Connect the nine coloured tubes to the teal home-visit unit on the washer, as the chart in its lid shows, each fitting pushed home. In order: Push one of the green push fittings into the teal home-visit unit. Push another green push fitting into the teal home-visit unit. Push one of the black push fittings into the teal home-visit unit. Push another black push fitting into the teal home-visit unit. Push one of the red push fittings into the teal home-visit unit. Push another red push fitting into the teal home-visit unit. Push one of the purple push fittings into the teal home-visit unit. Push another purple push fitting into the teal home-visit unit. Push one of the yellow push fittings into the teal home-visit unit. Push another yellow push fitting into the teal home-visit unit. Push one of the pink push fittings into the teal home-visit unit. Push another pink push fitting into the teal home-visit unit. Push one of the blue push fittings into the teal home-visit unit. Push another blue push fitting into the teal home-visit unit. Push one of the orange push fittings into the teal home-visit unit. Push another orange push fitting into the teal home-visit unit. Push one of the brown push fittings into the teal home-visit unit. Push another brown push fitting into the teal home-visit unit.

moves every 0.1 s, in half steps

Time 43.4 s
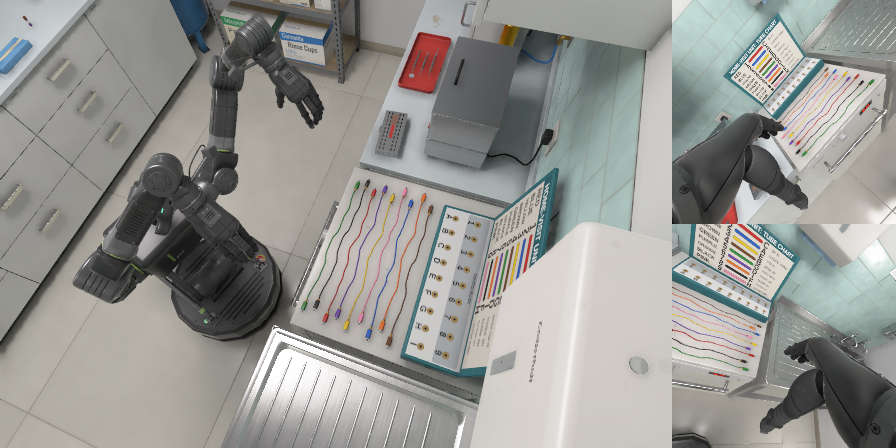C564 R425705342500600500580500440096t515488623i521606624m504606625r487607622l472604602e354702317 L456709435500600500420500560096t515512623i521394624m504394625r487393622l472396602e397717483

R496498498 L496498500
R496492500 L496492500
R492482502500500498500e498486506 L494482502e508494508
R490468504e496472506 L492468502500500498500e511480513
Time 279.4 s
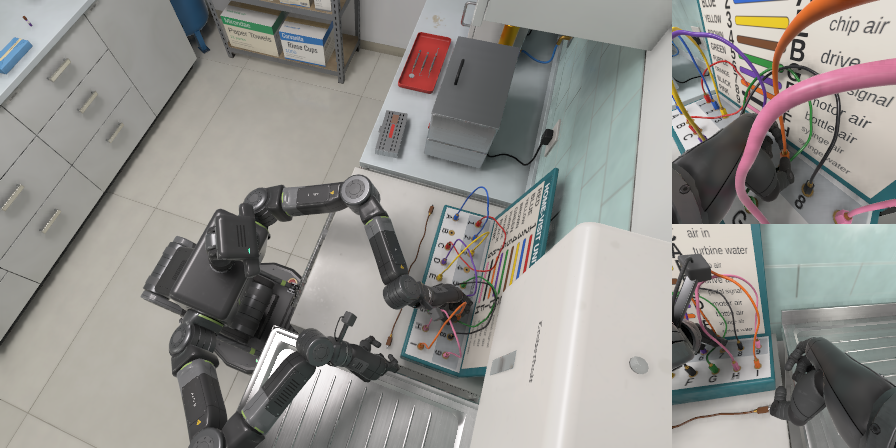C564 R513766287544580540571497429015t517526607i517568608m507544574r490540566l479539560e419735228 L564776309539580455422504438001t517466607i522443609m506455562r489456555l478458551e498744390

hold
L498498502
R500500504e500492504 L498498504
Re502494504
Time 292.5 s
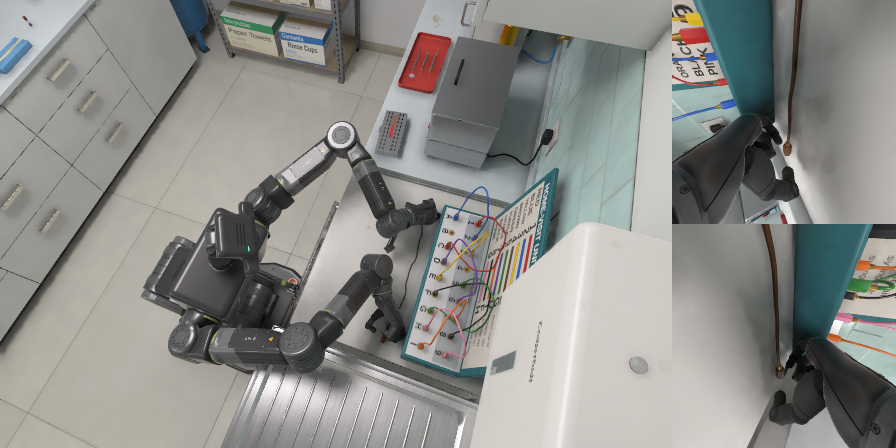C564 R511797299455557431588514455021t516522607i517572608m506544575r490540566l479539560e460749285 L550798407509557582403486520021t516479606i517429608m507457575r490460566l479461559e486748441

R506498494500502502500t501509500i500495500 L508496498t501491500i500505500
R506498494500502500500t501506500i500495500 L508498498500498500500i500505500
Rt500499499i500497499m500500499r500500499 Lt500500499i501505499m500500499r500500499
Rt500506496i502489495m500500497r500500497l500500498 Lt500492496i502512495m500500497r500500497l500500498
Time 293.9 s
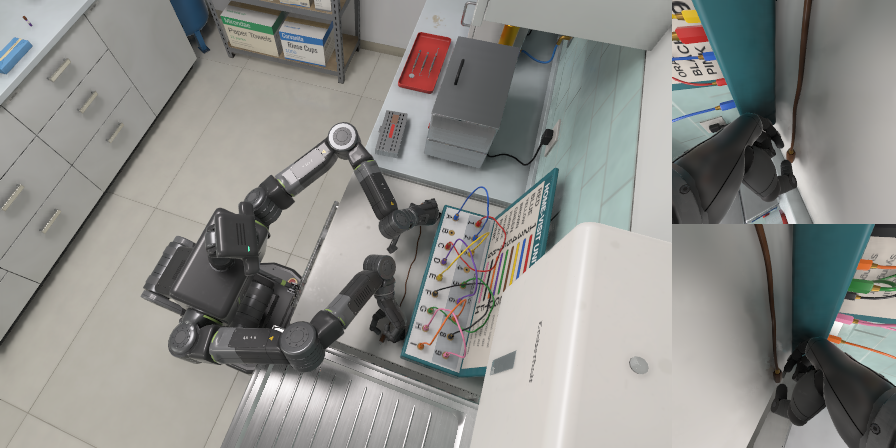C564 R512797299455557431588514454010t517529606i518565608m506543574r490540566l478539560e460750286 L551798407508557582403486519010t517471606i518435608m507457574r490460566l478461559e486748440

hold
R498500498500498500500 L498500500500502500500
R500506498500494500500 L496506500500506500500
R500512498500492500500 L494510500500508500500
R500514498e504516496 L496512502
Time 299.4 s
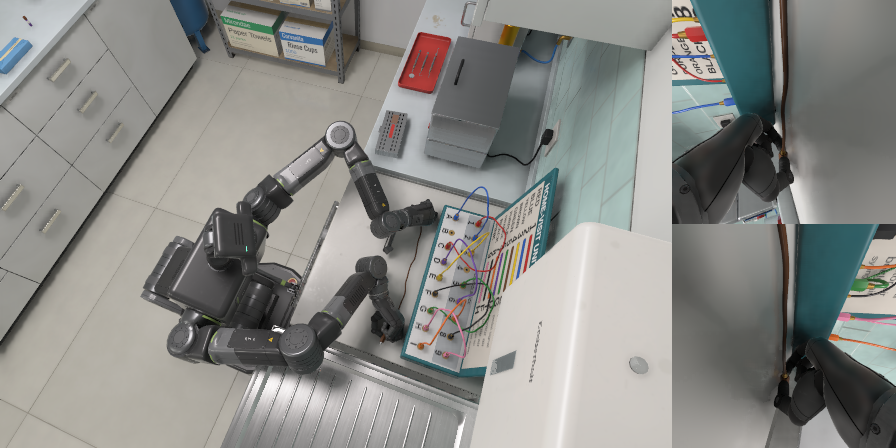C564 R513801298465558426590498456002t517535606i518558607m507545564r490542557l478541552e461752285 L551800408520558579403502523002t516465606i518442608m507455565r490458558l478458552e485751443

R500510500 L498512498t504476484i505523483l500500499
R500504500 L498506500r500500499
R498494498502500502500t504524484 L498496498498500504500m500500499r500499499
R496480498508500498500 L496482496492498502500
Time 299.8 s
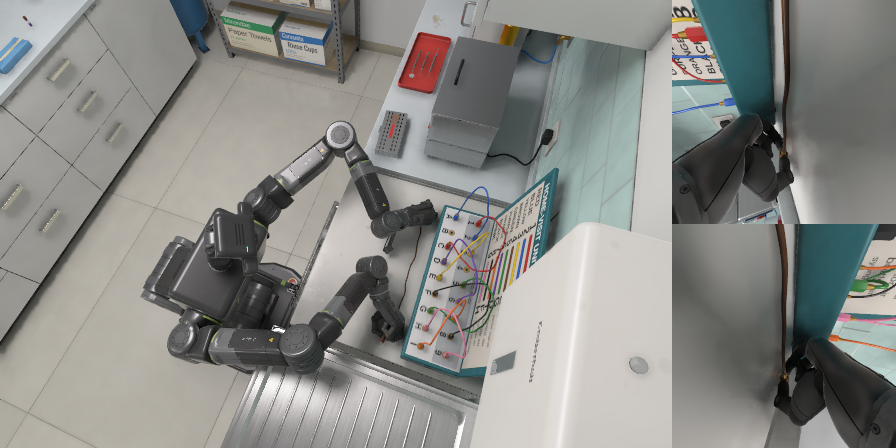C564 R513800298465558427590499457002t517535606i519558608m507545563r490543556l478542551e461751285 L551800408519558579403501523002t516465606i519442608m507455563r490457556l478458551e485751444

R492464492515502489500 L490464491482496499500
R483448485523504483500t503521486i504480486m500500499r499500499 L483446485472492497500t504477485i504522484
R477444475527506479500t503517489i503484489m500501498r499501498l500501498 L477442475466490498500t503481488i503518487m500499499r500499499l500499499
R476448467529506479500t502512493i502488493e469454433 L476446467464490498500t503485492i503515491m500499498r500499498
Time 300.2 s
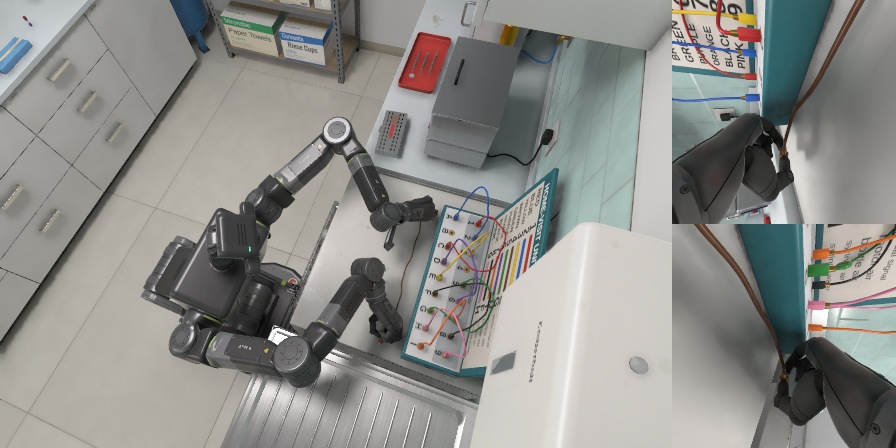C564 R511792296470571436589496454002t517535606i519558608m507545562r490543555l478542551e457745275 L549792404517571568402505518002t517465606i519442608m507455563r490456556l478458551e482749446

R476452461531506478500t502514491i502486491l501500500e458446430 L474454457464490498500t502489494i502512493e494480498
R472454455531506478500t502513492i503487492e446440427 L471454449462488498500m500501500
R469454449531506478500t502515491i502485490m500499501r500500501e436438427 L467454442462488496500r500501501
R465462444531506478500t502511494i502489493e428444426 L463460438462490498500
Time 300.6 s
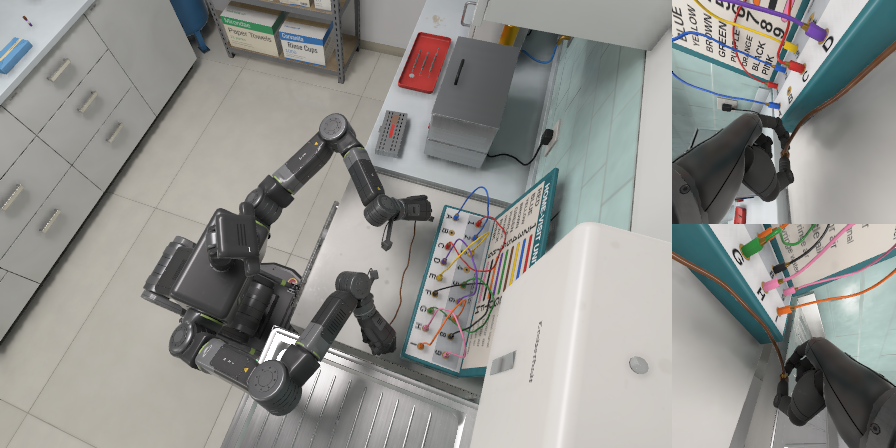C564 R506784288481587454586493450002t517534606i518557608m507546562r490544555l478542550e447733260 L543784394514587548401511509000t516465606i526444608m507455562r490456555l478457550e481746446

R465460442531506478500t502513493i503488492e424458422 L463460432462490498500
R465464442531506478500e424482414 L460462428464490498500
R465468440531506478500t501514492i502487492 L460466424464490498500t504488494m500500501l501501501
R465470438531506478500t501512493i502489493 L460468422462490498500
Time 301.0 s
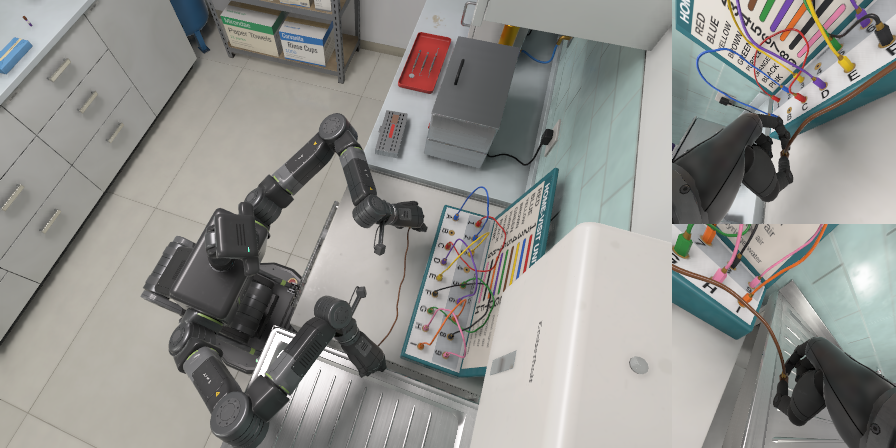C564 R500777277494597475583491445002t518534606i519557608m507545562r490544556l478542550e431728243 L536777379513596525401514498000t516465606i526444608m507455562r490457556l478458550e482742442

R465472440531506478500t501514492i502487492 L458472420462490498500
R465472442531506478500t501512494i502489493 L456474420462490498500
R465476448529506479500 L456476420464490498500t505488493i495511492e512484469
R468478452531506478500 L458478420462490496500e510482467
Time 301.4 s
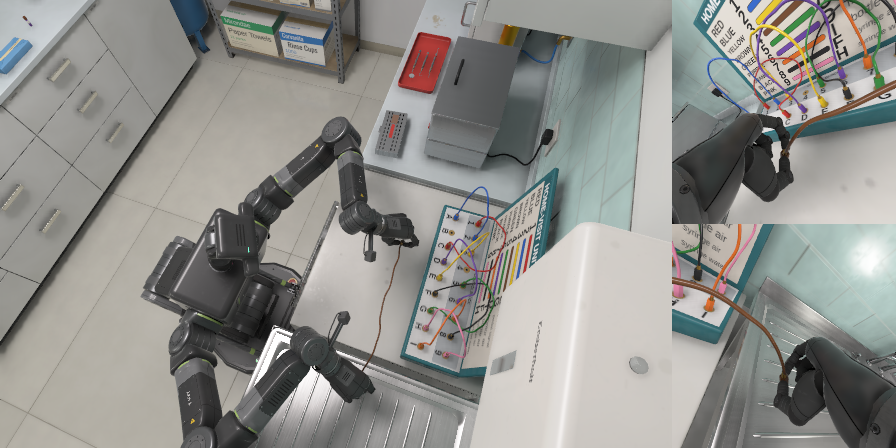C564 R494772267509600496579491440002t517534606i519557608m507545562r490544556l478542550e414733227 L527772361514599500402514487000t517465606i525444608m507455563r490457556l478458551e485739436

R472480457531506478500 L460480422462490496500e510484467
R474482461531506478500 L460482424462490498500i499511493e512488467
R477486473529504479500 L462486426462490498500e514492467
R481490483529504479500 L465488434462490498500e514498469
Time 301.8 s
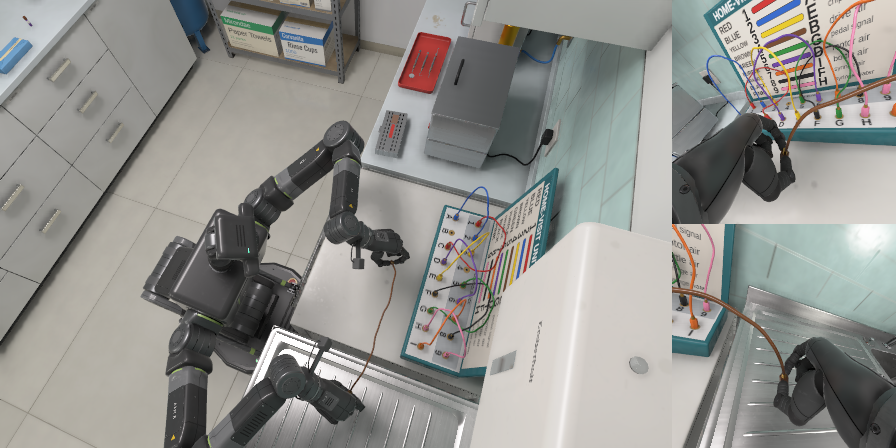C564 R489768260524596516575492435002t517534606i519557608m507545562r490544556l478542550e400741218 L520768345517595475403512477002t519466606i521443608m507455563r490457556l478458551e487736430

R486492493531506478500 L469490437462490498500e513498471
R490494503531506478500 L471494443462490498500
R495496510527504481500 L476494453466490498500
R499496516523504483500 L480496465470492498500
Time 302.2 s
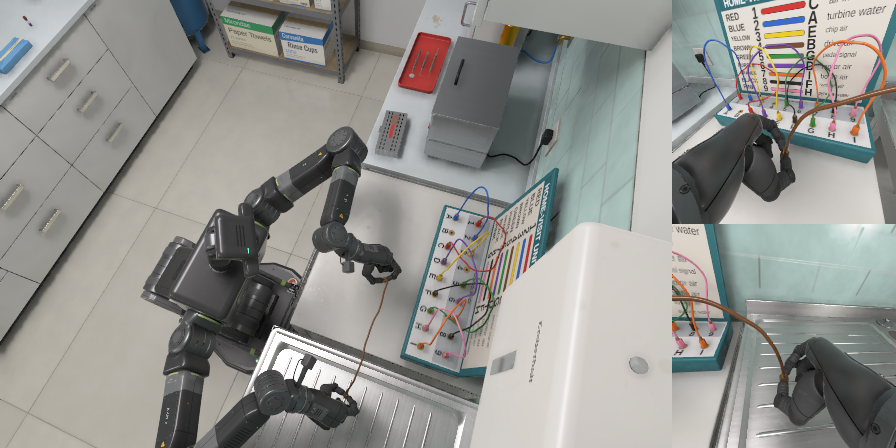C564 R488767260538586534572495431002t517534606i519557608m507545562r490544556l478542550e391748214 L514766332522586453406506468002t519466606i521443608m507455563r490457556l478458551e489736424

R501498516517502487500 L487498479478496499500
L494500490
R498498504502500498500 L498498500496500500500
hold
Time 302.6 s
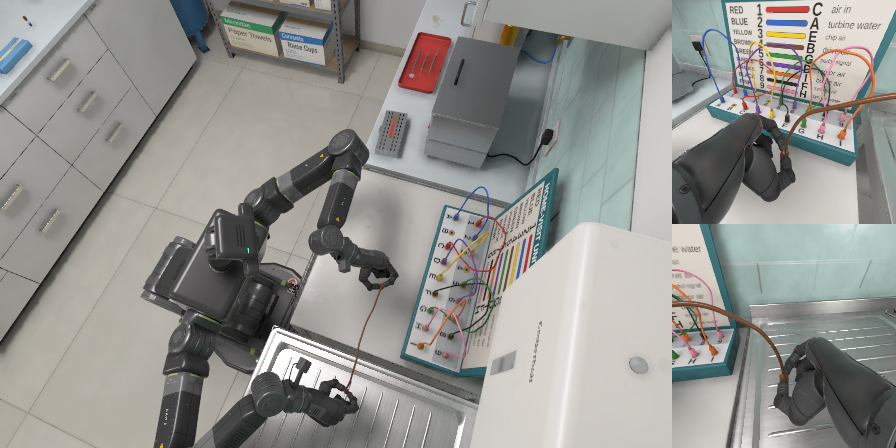C564 R488766262544580540571497430002t517534606i519557608m507545562r490544556l478542550e389750213 L513766328523580445406503466002t519466606i521443608m507455563r490457556l478458551e490737423

hold
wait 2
R500498502
R500498504 L500500504
hold
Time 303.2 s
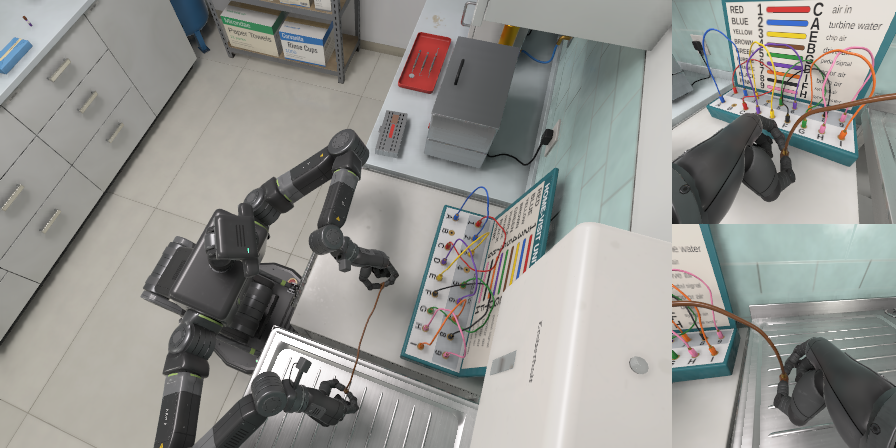C564 R489766262544580540571497430002t517534606i519557608m507545562r490544556l478542550e390750213 L513766329523580445406503466002t519466606i521443608m507455563r490457556l478458551e490737424

hold
hold
hold
B500506500
B500516500
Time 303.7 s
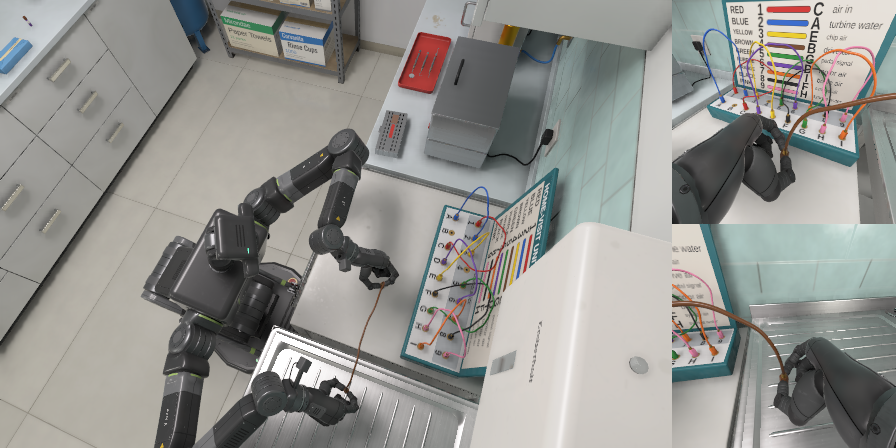C564 R489767263544580541571497430002t517534606i519557608m507545562r490544556l478542550e390750213 L513766329523581445406503466002t519466606i521443608m507455563r490457556l478458551e490737424

B500528500
B500538500
B500548500
B500557500
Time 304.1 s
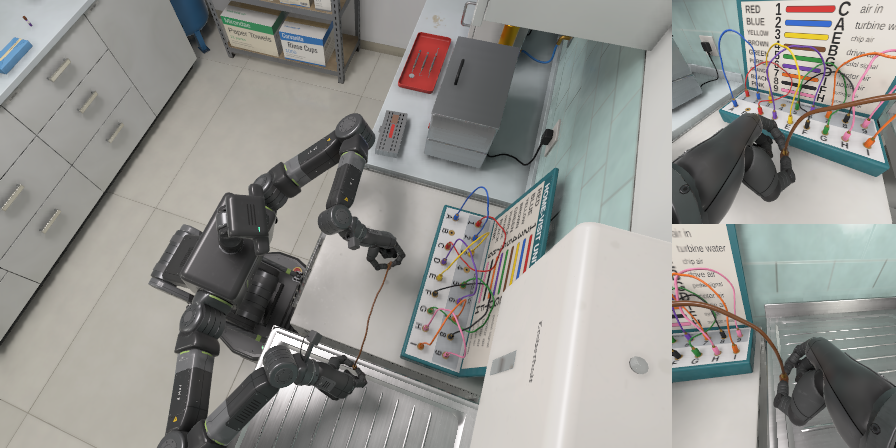C564 R495766279544580540571497430002t517534606i519557608m507545562r490544556l478542550e395750227 L519766346523580445406503466002t519466606i521443608m507455563r490457556l478458551e495738439

B500564500
B500568500
B500570500
B500570500
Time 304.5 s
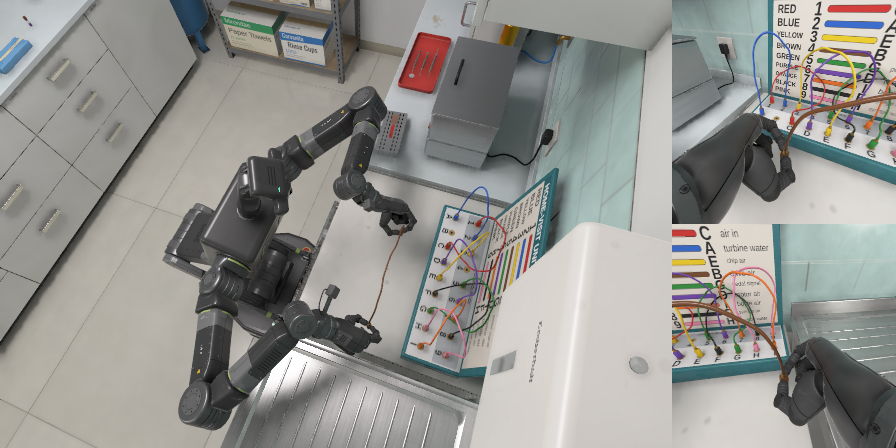C564 R505766306544581540571497430002t517534606i519557608m507545562r490544556l478542550e405750253 L529766372523580445406503466002t519466606i521443608m507455563r490457556l478458551e505737464

B500568500
B500564500
B501559500
B501552500
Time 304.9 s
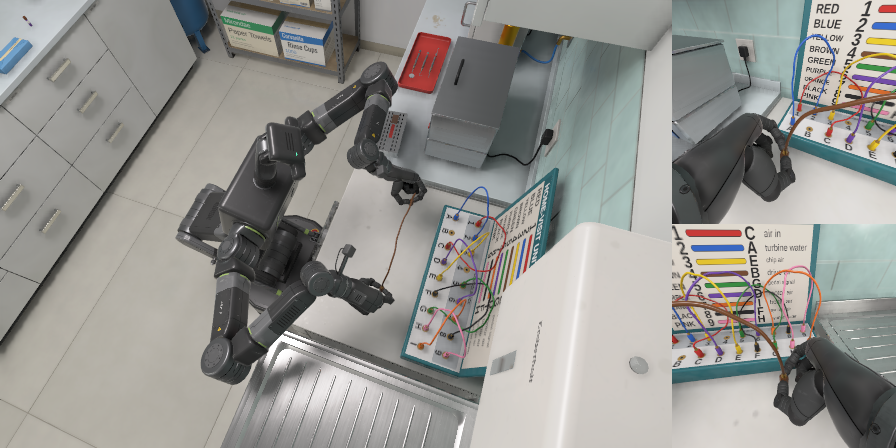C564 R514766330544581540571497430002t517534606i519557608m507545562r490544556l478542550e414750278 L538766396523580445406503466002t519466606i521443608m507455563r490457556l478458551e515737488

B500542500
B500531500
B500521500
hold
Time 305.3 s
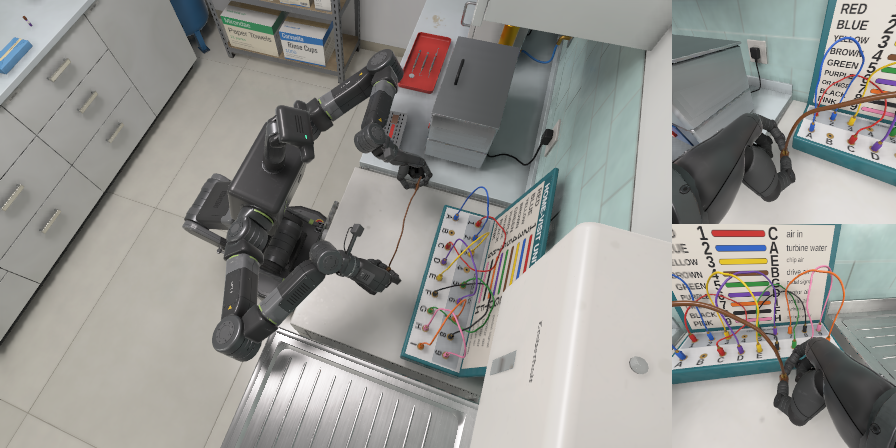C564 R518766341544581540571496430002t517534606i519557608m507545562r490544556l478542550e419750291 L543766408523580445406503466002t519466606i521443608m507455563r490457556l478458551e520737501

hold
hold
hold
hold
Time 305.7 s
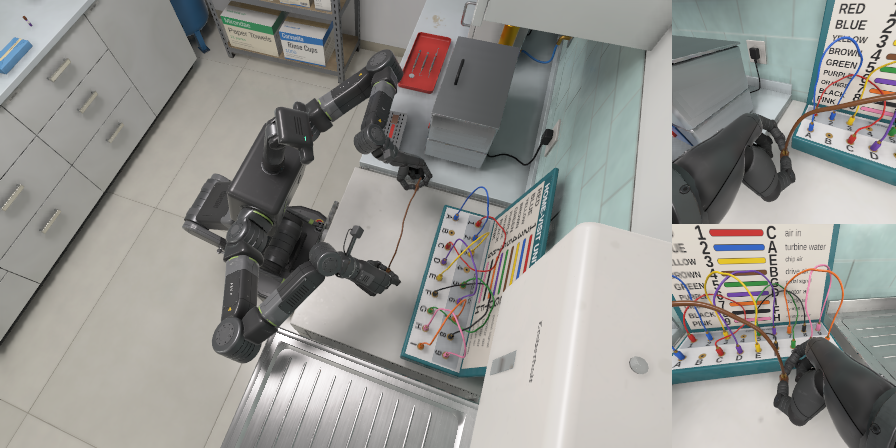C564 R518767340544580540571497430002t517534606i519557608m507545562r490544556l478542550e419750291 L542766407523580445406503466002t519466606i521443608m507455563r490457556l478458551e520737502

hold
hold
hold
R504496506 L503494484500496500500
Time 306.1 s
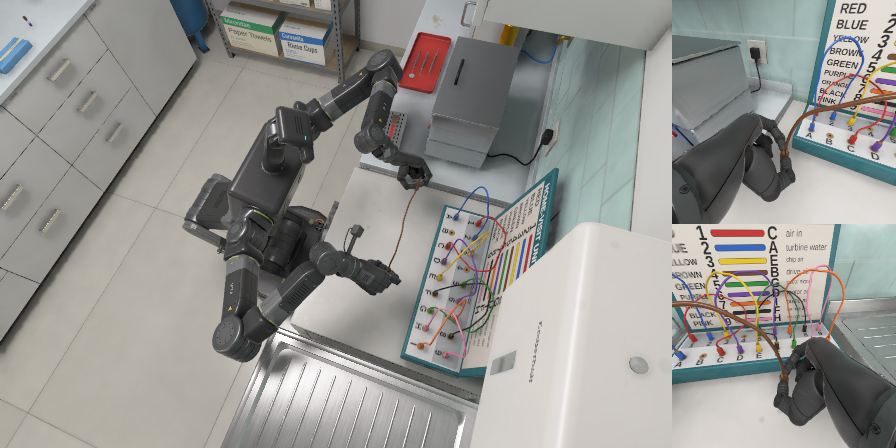C564 R518766341544580540571497430002t517534606i519557608m507545562r490544556l478542550e419750291 L543766407523580445406503465002t519466606i521443608m507455563r490457556l478458551e520737502

R512496509 L508490466500490500500
R521496513 L519492447500482500500
R525498517 L529496436500476500500
R531496520 L542506428500470498500
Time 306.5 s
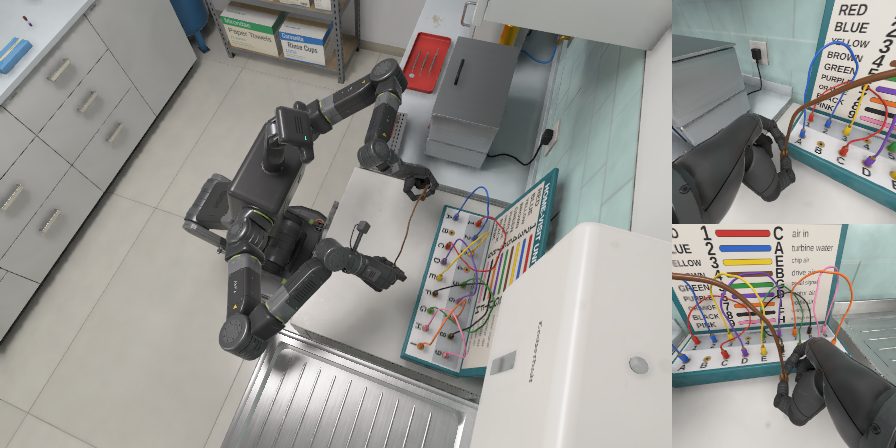C564 R523766343543581540571497430002t517534606i519557608m507545562r490544556l478542550e424748292 L548765396529581449412503453002t519466606i521443608m507455563r490457556l478458551e522734488

R535494522 L554514425500464498500e506492380
R539496522 L567526431500464498500t504486492i500512492e504504390
R539498520 L569530440500470498500t504484491i501514491e503516406
R533498518 L562532457t504481489i502516489e505524432
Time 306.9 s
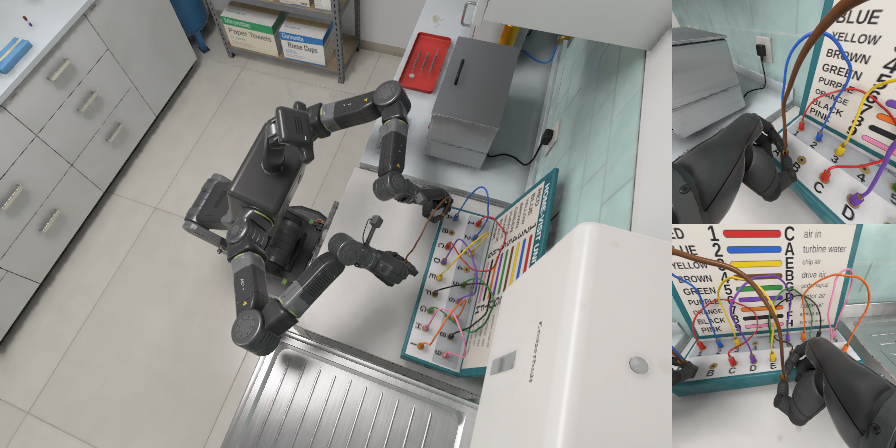C564 R531766347543581540571497430002t517534606i519557608m507545562r490544556l478542550e432746295 L561771382541581457424504435002t520466606i518443608m507455563r490457556l478458551e523735466

R527500515 L552530467498494500500t502479486i504517488e506526458
R520500509 L543526480t503476484i505519486
R516496507 L531514486t502474482i505521484
L514510493500500498500t501474482i506523482
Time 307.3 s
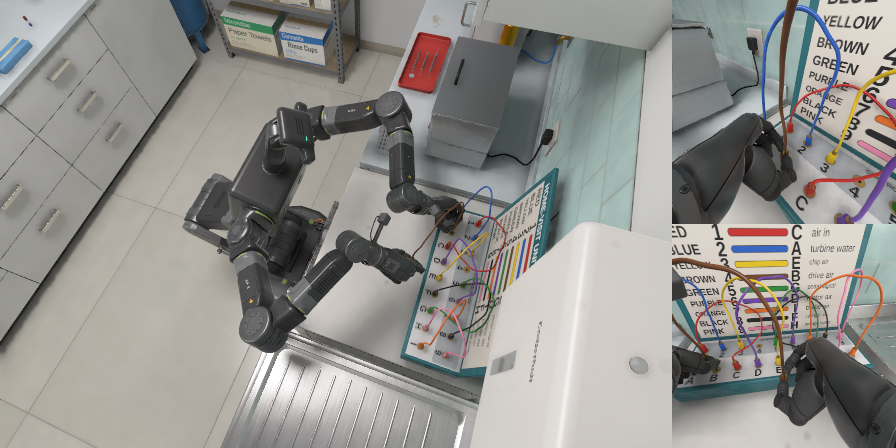C564 R535766348544581540571497430002t517534606i519557608m507545562r490544556l478542550e437745296 L570776377541581457425503434002t520466607i518443608m507455563r490457556l478458551e524739460

Lt501477486i505521486
Lt500481489i504517489m500499498r500499498l500499499
Lt500486492i503513492
Lt500487492m500500499r500499499
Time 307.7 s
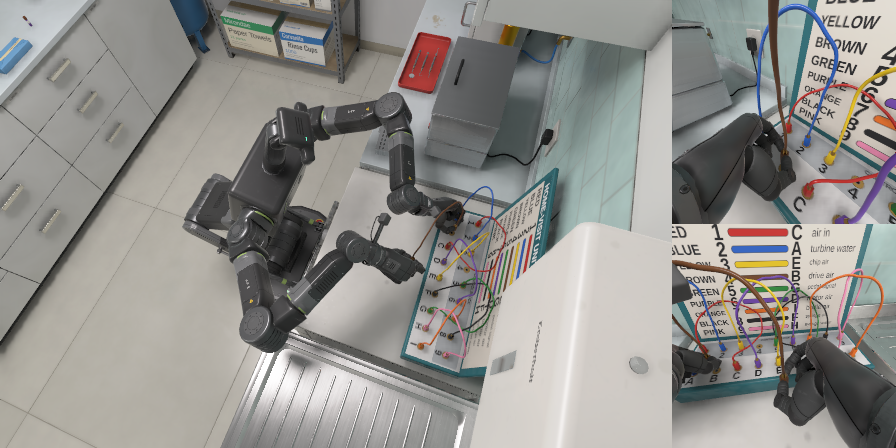C564 R535766348544580540571497430002t517534606i519557608m507545562r490544556l478542550e437745297 L570776377542580457425504434002t519466607i518443609m507454561r490456554l478458550e524739459

Lm500500501l500500501
hold
R498496504 Lr500501501
hold
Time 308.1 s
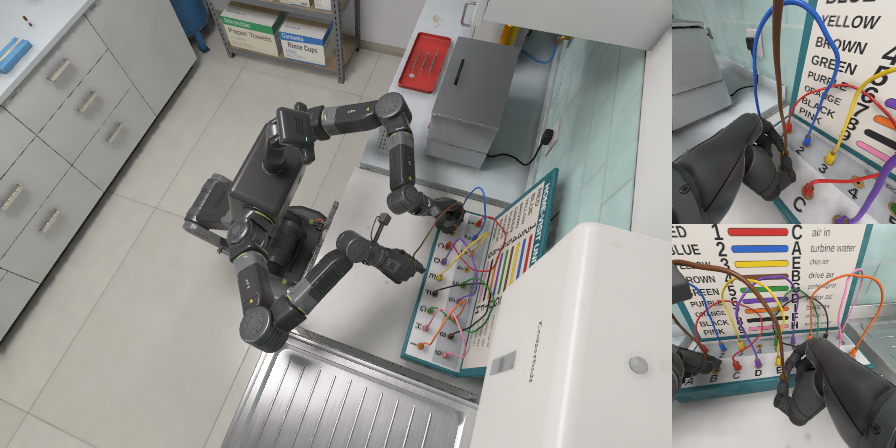C564 R535766348544580540571497430002t517534606i519557608m507545562r490544556l478542550e437745297 L570776377542580457425504434002t519466607i518443609m507454562r490457555l477458551e524739459

hold
hold
hold
hold
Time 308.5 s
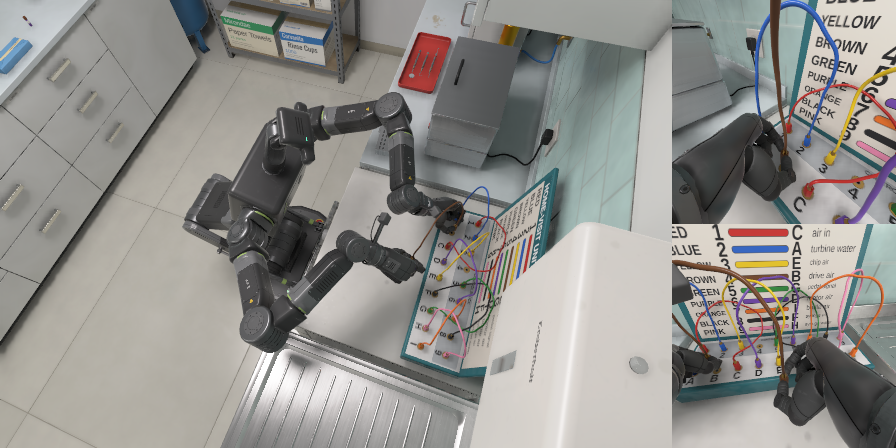C564 R535766348544580540571497430002t517534606i519557608m507545562r490544556l478542550e437745297 L570776377542580457425503434002t519466607i518443609m507454562r490457556l477458551e524739459

hold
L500506504
L500514504498500498500
L500520504
L498518504498500498500
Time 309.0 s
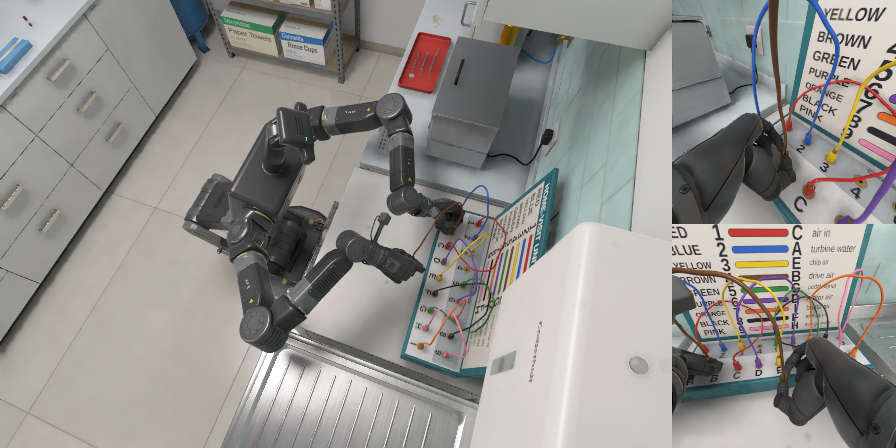C564 R535766348544580540571497430002t517534606i519557608m507545562r490544556l478542550e437745297 L570779377542580457425504434002t519466607i518443609m507454562r490457556l477458551e525741460

L498512504
L498508502
L498508502
L498510502
